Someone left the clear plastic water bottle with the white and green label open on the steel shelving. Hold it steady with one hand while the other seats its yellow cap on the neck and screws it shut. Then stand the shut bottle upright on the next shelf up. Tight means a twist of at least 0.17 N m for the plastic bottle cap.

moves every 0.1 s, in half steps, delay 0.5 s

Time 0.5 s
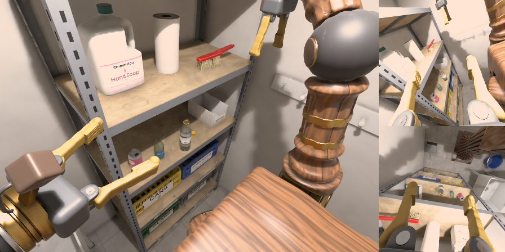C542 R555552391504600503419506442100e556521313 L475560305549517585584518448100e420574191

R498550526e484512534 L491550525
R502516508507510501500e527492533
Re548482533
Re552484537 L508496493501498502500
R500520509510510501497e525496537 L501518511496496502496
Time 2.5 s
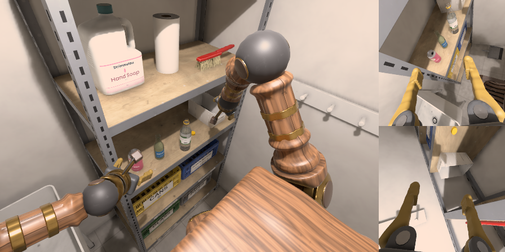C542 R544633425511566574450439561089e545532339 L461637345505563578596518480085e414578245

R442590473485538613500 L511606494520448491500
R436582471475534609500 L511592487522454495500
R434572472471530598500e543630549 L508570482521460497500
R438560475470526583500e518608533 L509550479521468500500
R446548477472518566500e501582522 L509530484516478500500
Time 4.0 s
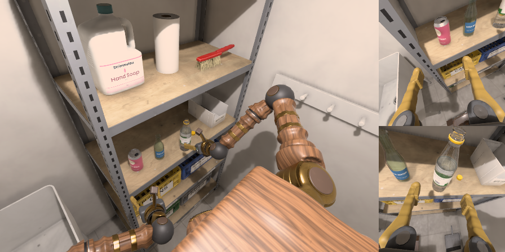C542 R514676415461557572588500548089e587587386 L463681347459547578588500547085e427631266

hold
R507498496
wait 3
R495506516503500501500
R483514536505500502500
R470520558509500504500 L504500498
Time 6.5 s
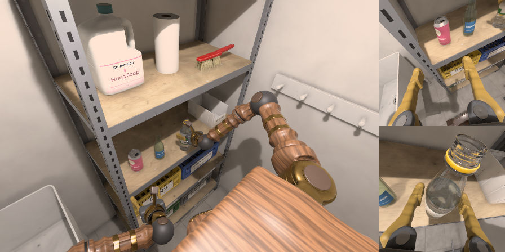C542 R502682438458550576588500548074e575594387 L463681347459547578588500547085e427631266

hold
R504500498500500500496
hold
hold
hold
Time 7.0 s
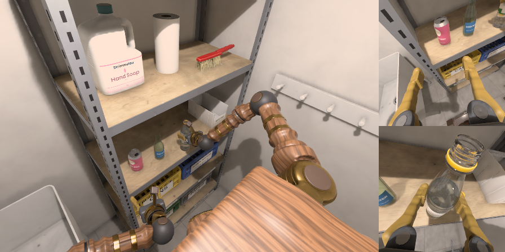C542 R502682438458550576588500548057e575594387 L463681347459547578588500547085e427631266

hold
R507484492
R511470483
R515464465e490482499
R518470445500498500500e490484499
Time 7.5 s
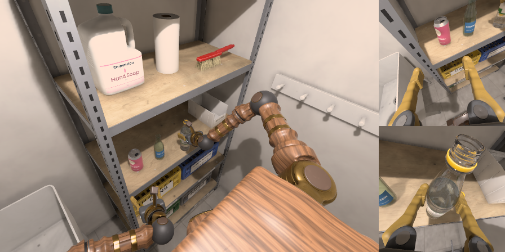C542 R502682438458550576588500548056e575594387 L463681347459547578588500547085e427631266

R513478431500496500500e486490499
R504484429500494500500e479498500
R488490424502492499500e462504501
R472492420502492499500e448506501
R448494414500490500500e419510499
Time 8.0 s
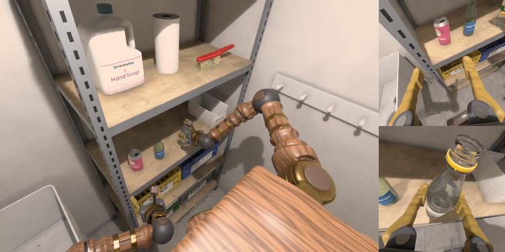C542 R503678434458551576588500548056e578590387 L463681347459547578588500547085e427631266

R431496412500490500500
R420496412501488502500
R416498414500488500500
R419498419500488500500
R422498429500488500500
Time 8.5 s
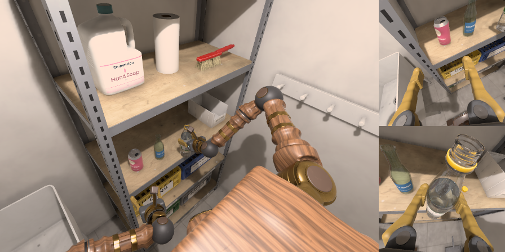C542 R500676416454551573585500553056e575589387 L463681347459547578588500547085e427631266

R427500446501490502500
R432504467501492502500
R438506491
R445510507e446514480
R458512514500498500500e456516483
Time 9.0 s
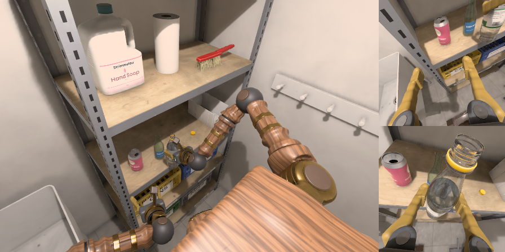C542 R483676399449551569580500560056e556592384 L463681347459547578588500547085e427631266

R468514513
R484514509
R493514504
R500512500
R502510499
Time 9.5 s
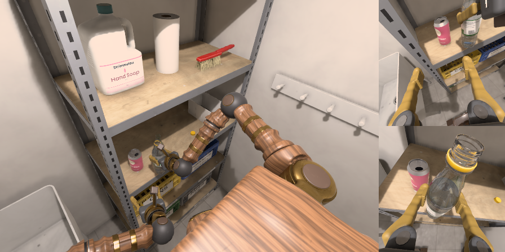C542 R467678396445550567578500563056e544594381 L463681347459547578588500547085e427632266

R502504499
hold
hold
hold
R504500498500500500518
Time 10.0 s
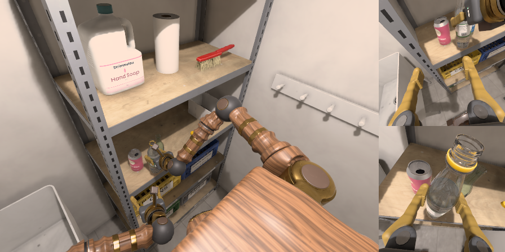C542 R464682398445550567577500564056e542597380 L463681347459547578588500547085e427631266

R504498495500500500532
R515494482
R530492463
R547490445
R557488434500502500496
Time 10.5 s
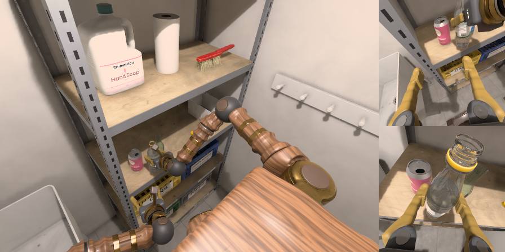C542 R463682398445550567577500564056e542597380 L463681347459547578588500547085e427632266

R560488440499502498500
R559492454499504498492
R561498482499506498500
R565504510496506497494
R570508544495508496500e547490515
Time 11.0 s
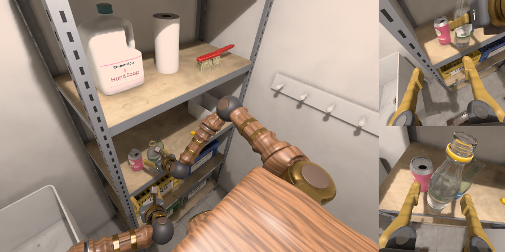C542 R469681392445550567577500564088e544596381 L463681347459547578588500547085e427632266

R577512570494512497487 L504500500
R581514586494514497500 L509500509
R587516592494514497488 L513498520
R589516595493514495500 L522496536
R589516595493514495500 L526496547
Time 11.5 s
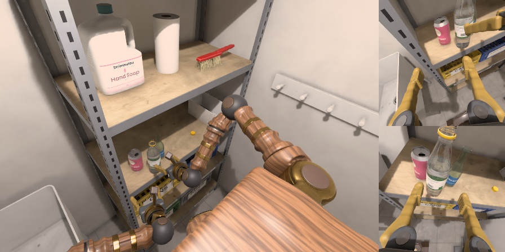C542 R482680387448552568579500561074e552596384 L463681347459547578588500547085e427631266

R584516595493514495500e547494502 L528496555
R578516596493512495500 L530496559
R566518600493512495500 L531496561
R555520604495514496500 L531496561
R540524610495514496500 L529496557
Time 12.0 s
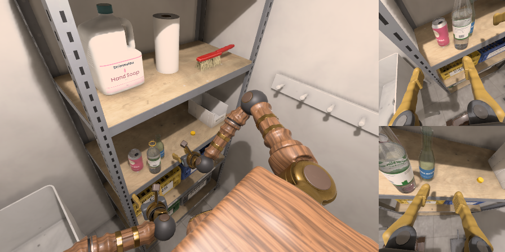C542 R500683407457557569585501552052e572593387 L465681351459547578588500547085e430632270

R528526613493514495500 L526496552
R515526610493512495500 L522496545
R511524603493512495500 L520496537
R508522589495510496500 L517498527
R508518573496508497500 L512498518
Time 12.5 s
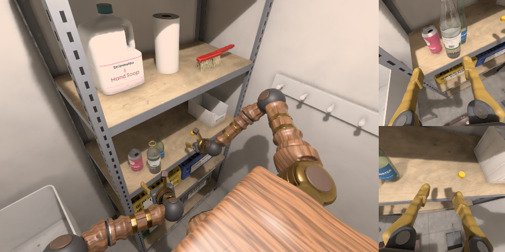C542 R515688430466562570590501543052e582593387 L471681365458547578588500547085e439632280

R508514552 L509498509
R509510536499502498500 L505498502
R508506518
R507502505
hold
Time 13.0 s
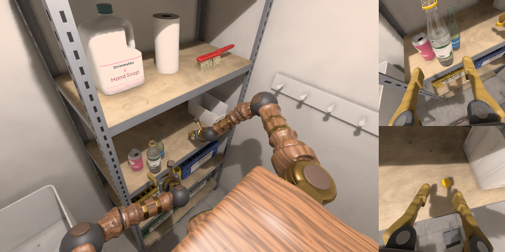C542 R517694455474567570594500535052e573597387 L475680375459547578588500547085e445631285

L503498496
hold
hold
hold
hold
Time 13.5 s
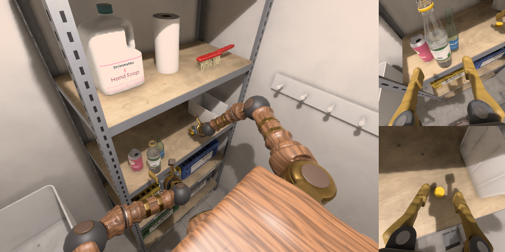C542 R517696462475567569594500534052e570600387 L476680376459547578588500547085e446631285

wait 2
R506510503 L497510511504500503500
R505520513 L489524526507500505500
R502528517 L482536542510500506500
R504528516 L476536547513500507500
R506528511499502498500 L475532550513502507500
R511528503499502498495 L474524548513502507500
R512526498 L476518547510502506500
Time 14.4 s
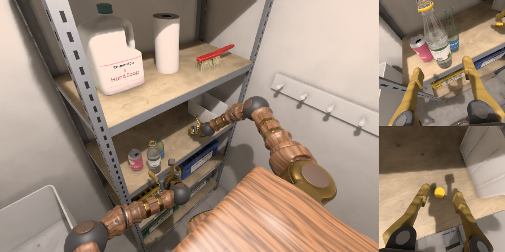C542 R517698464475567570594500534052e569602387 L474683379458544579588500547085e447632286

R516524491499502498492 L477512545506500503492
R518520490 L482506537
R518518488 L486502528500500500489
L488500520
L490500515
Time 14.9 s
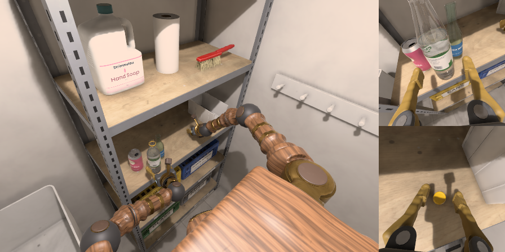C542 R515704467475568569594500534044e564609386 L468690391456535583588500547085e454637288

hold
hold
L503496496
R518502488499500498484 L503496496501500502479
hold
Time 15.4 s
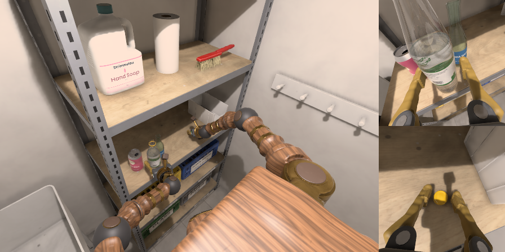C542 R515707468475568569594500534044e563612385 L465691398456535583588500547074e460637290

hold
R518504488499502498500
hold
hold
hold
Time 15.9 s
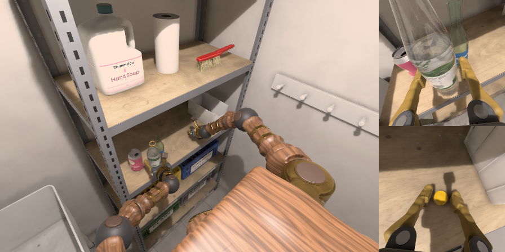C542 R515706468475567569594500534031e563612385 L464691398456534583588501547060e460637290

R520482482499494498500 L509484491500500500496
R523460476498486496500 L516470484
R522438461499470498500 L528462480
R515426444499456498500 L541466475
R509420424500444500500 L548474476
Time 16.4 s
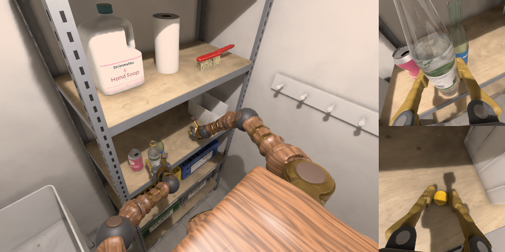C542 R515706467475567569594500534030e563612385 L464691398456534583588501547056e460637290

R502416412500434500500 L553482476500504500500
R502412403500428500500 L554488477500512500500
R503406402500426500500 L554492477500522500500
R506404403500424500500 L562494475501532502500
R506402403500424500500e545468482 L571498472500538500500
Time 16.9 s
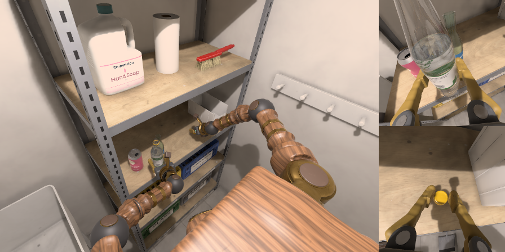C542 R516694459459568561583499556030e581600387 L471686395456534583588500547055e458635290

R509406399500424500500 L581504469500542500500
R510408397499426498500 L583510468500544500500
R510412394499428498500 L581512469500544500500
R509414392499428498500 L573516471500542500500
R511420391499430498500e494490501 L564514476500536500500
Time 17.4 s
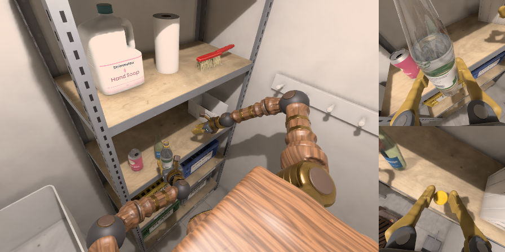C542 R516674438432567530540500592030e604589382 L484685391471534589595501531055e455634289

R511424391499430498500 L554514477500530500500
R511438396499436498500 L544508480500524500500
R507452400499442498500 L533506484500518500500
R504470411500452500500 L519500489
R502484421500460500500
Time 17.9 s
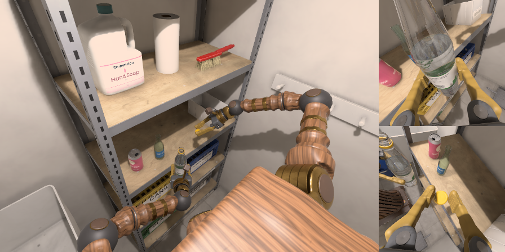C542 R516655412428568486481500598030e614585376 L502688385503534594600500496055e451634287

R504496436499474498500
R502502446499488498500
R502504458
R504504466
R506502478
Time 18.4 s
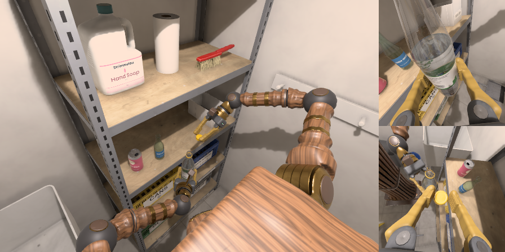C542 R516647393439568459444499583030e615583375 L507690382513535593599500486055e451635287

hold
hold
hold
hold
hold
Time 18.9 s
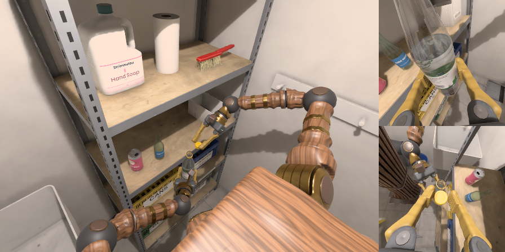C542 R515649385440568457442500581030e615582375 L507690382513535593599500486055e451635287

R510494497
hold
hold
hold
R496498489
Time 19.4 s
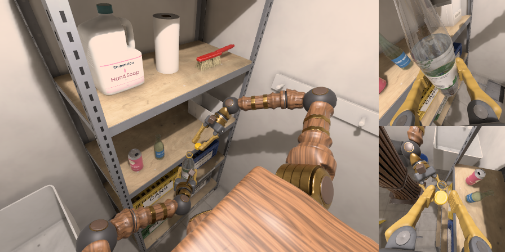C542 R515649385440568457442500581030e615582375 L507690383513535593599500486055e451635287

R483500482
R472504474
R466504471
R471504472
R480504479e443498525
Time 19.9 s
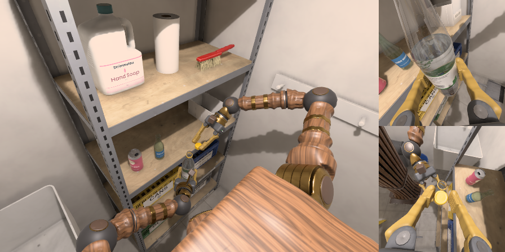C542 R514649385440568457442500581030e614582375 L507690383513535593599500486055e451635287

R490506485
R497508490
R502510495
R505508497
R505506497
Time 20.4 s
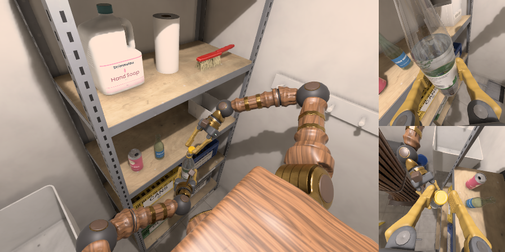C542 R506651380440568457442500581030e607579378 L507690382513535593599500486055e451635287

R507504496
L503494496
hold
hold
R506498499500500500497
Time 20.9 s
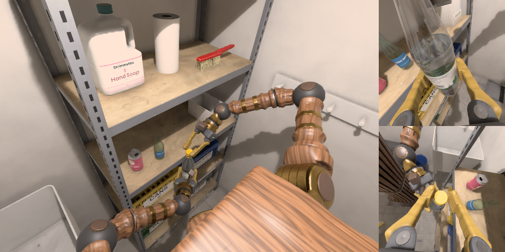C542 R505653379440568457442500581030e606580379 L507690383513535593599500486055e451635287

hold
hold
L503496496502500499500
R507496496
hold
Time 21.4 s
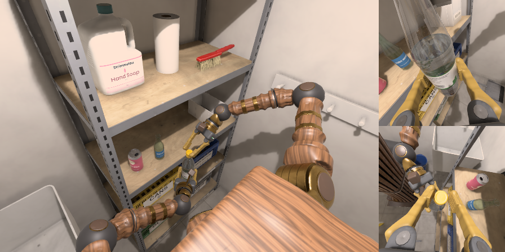C542 R505653379440567457442500581030e606580379 L507690382513535593599500486055e451635287

L503496496
hold
hold
R507494496502500499520
R507494496504498500534
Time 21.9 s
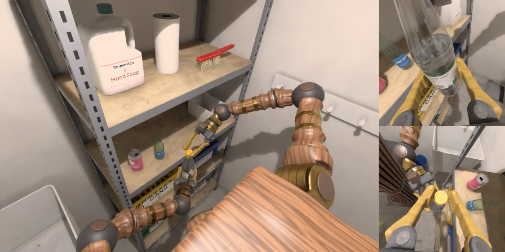C542 R505653379440567457442500581030e606581379 L507690383513535593599500486055e451635287

R508494498521486500500
R506498499538468499500
R506498499557448501500
R505500497568432499500
R508500498572418499500
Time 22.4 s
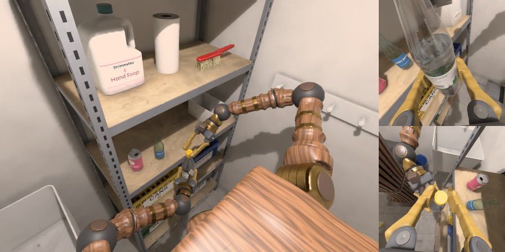C542 R505653379440568457441499581044e606580379 L507690382513534593599500486055e451635287

R508500498572410497500e421466509
R508500498564406497500
R506500499560402497500
R506500499553400496500
R506500499548396496500e428496510
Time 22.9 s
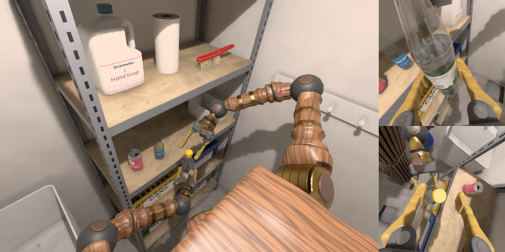C542 R506654380458585469412469537064e599571379 L507690383513534593599500487055e451635287

R506500499543394495500
R508500498537392493500
R506500499533390493500e440512512
R505500497528390494500
R506500499522388495500
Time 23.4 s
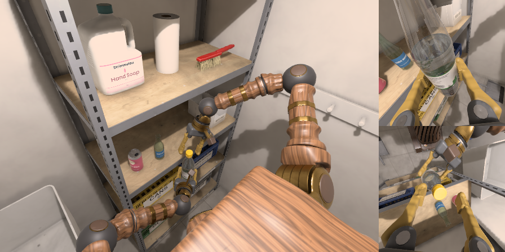C542 R506654380478596484417473451064e589565378 L507690382513534593599500486055e451635287

R506500499519388494500e452520513
R506500499515386494500
R505500497513386495500
R504500495510384497500e461524512
R504500495507384496500
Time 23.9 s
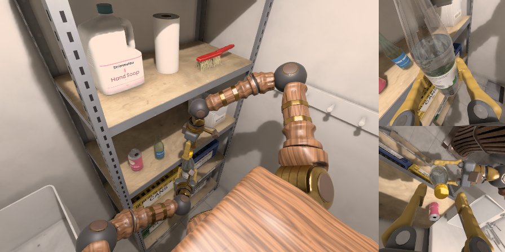C542 R506654381492599494485493401064e583564379 L507690383513534593599500486055e451635287

R505500497505386497500e469532515
R504502498504390498493
R504502498502398499500
R504500495502410499488
R504498495503426501500
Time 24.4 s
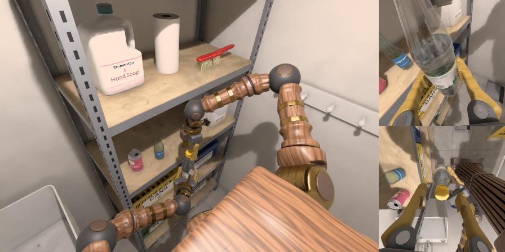C542 R507655380499600498568500427064e580567380 L507690383513534593599500486055e451635287

R504500495503440501490
R504500498500464500500
hold
R503498496500496500500
R504498495500500500487
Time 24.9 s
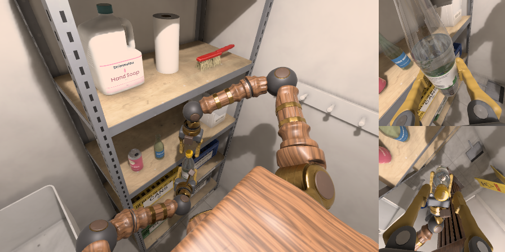C542 R507655381500600500599500489047e580570381 L507690382513534593599500486055e451635287

Re474516507
hold
hold
R504498498500500500495
hold
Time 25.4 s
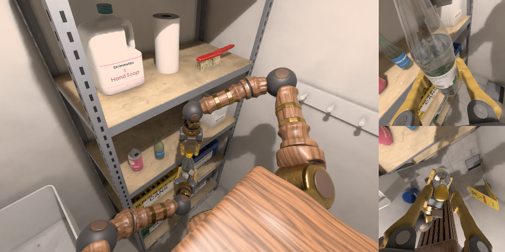C542 R507656381500600500600500501031e580570382 L507690383513534593599500486055e451635287

hold
R504500495502516499500
R504502495502534499500
R503502496502558499500
R503500496500576500500e467502502
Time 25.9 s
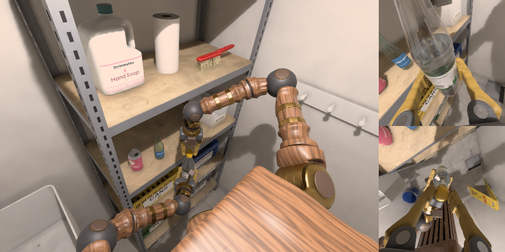C542 R507656381500600499600500501030e580571382 L507690383513535593599500486055e451635287

R505500497500600500500
R505500497500618500500e465498499
R505500497500630500500
R503500496502634499500e460492497
R503498496501634497500
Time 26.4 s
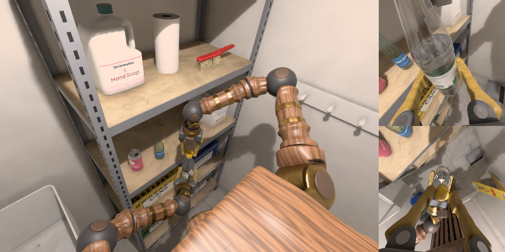C542 R507656381500600500593500464030e579569381 L507690383513534593599500486055e451635287

R503500496500634500500
R505500497500634500500e459490495
R505498497500634500500
R505498497500634500500e456492495
R503498496499636498500
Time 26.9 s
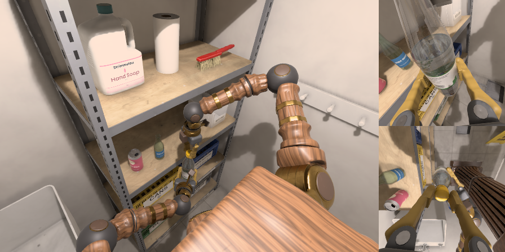C542 R507656381500600500529500404030e578565380 L507690383513534593599500486055e451635287

R503498496499636498500e451490490
R503498496500634500500
R504498498502634499500e450488488
R505498497502634499500
R504498498502634499500
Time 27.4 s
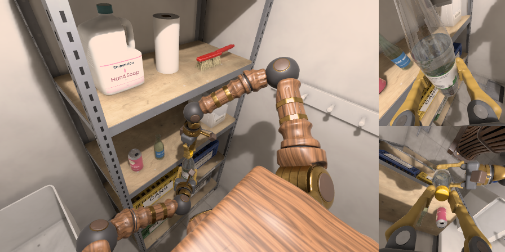C542 R507656381500600500432500426030e574559376 L507690383513535593599500486055e451635287

R504498498502634499500e443490483
R503498496502634499500
R504498495500630500500
R505498497500612500500e446498484
R504496498502592499500
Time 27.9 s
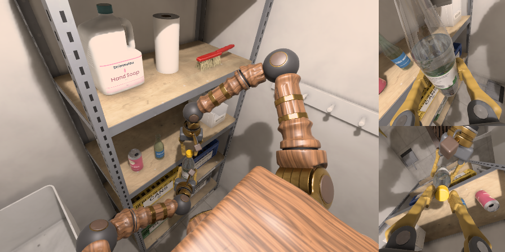C542 R507656381500600500402500521030e568551371 L507690383513535593599500486055e451635287

R504496498502570499500
R503496496502554499500
R503498496500542500500e455512497
R503498496500532500500
R504498498502522499500e459514500
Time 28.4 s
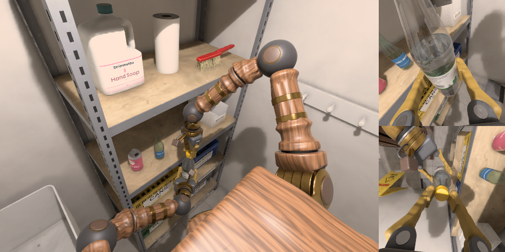C542 R507656381500600500464500593030e560544363 L507690383513535593599500486055e451635287

R504496498502514499500
R504496498502510499500
R504496498500508500500
R504496498500508500500
R503498496500508500500e474520510
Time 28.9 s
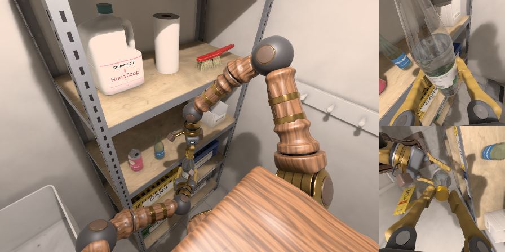C542 R507656381500600500490500600030e555541358 L507690383513535593599500486055e451635287

Re474520510
R503496496503504501500
hold
hold
hold
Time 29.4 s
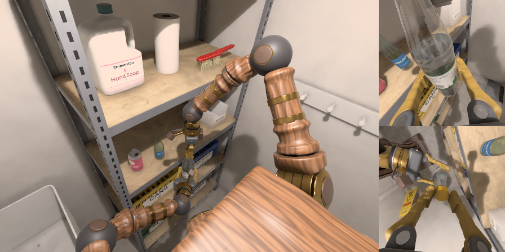C542 R507656381500600499495501600030e553541357 L507690383513535593599500486055e451635287

R503496496500502500518
R503490496502502499523e478518510
R504472498503502501500e479506495
R506458499505500502520e481494483
R512456505511500503500e490492485
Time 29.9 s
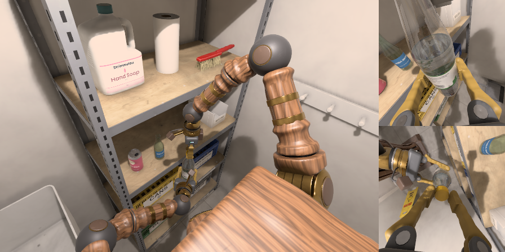C542 R507656381500600500496500600030e552540356 L507690383513534593599500486055e451635287

R520464516515500503509e493496492
R534482536521500505500e493502499
R547498552524500507508e482506501 L503492496
R559510566533500510500 L496474493
R568514574538500511509 L490448490
